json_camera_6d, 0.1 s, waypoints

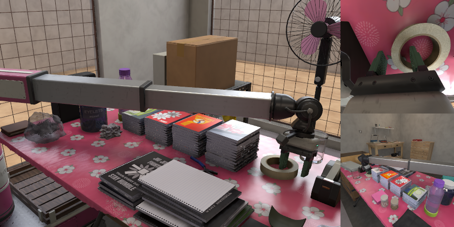R 374 166 958, -15 97 17, -74 -23 63, 56. Camera 512, 0 -94 -35
{"arm": {"position": [0.374, 0.166, 0.958], "rotation": [-0.653, 0.027, -0.757, -0.742, -0.225, 0.632], "gripper": 0.056}}

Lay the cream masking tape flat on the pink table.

{"arm": {"position": [0.374, 0.165, 0.958], "rotation": [-0.653, 0.027, -0.757, -0.742, -0.226, 0.632], "gripper": 0.010}}
